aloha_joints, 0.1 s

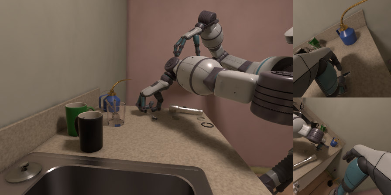R joints 62 101 17 122 102 -89 35, 509 -435 312, 0 0 -100, 100 0 0, 119, tips 21 -14 152, 30 130 154, 6 130 155. L joints 125 4 -84 86 51 -94 85, 793 -227 13, 0 0 -100, -99 -12 0, 10, tips 24 -36 133, 26 -80 136, 9 -55 92. Torso joints 283. Camera 990 509 262, -23 -95 -22, -97 23 4
[2.174, 0.074, -1.468, 1.504, 0.895, -1.632, 1.491, 0.09, 0.024, -0.036, 0.133, 0.026, -0.080, 0.136, 0.009, -0.055, 0.092, 1.074, 1.757, 0.297, 2.134, 1.775, -1.551, 0.607, 1.00, 0.021, -0.014, 0.152, 0.030, 0.130, 0.154, 0.006, 0.130, 0.155, 0.283]

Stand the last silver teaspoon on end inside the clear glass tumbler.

[2.169, 0.074, -1.470, 1.506, 0.889, -1.636, 1.501, 0.09, 0.024, -0.036, 0.133, 0.026, -0.079, 0.136, 0.009, -0.055, 0.092, 1.075, 1.757, 0.296, 2.134, 1.775, -1.552, 0.607, 1.00, 0.021, -0.014, 0.152, 0.030, 0.130, 0.154, 0.006, 0.130, 0.155, 0.283]
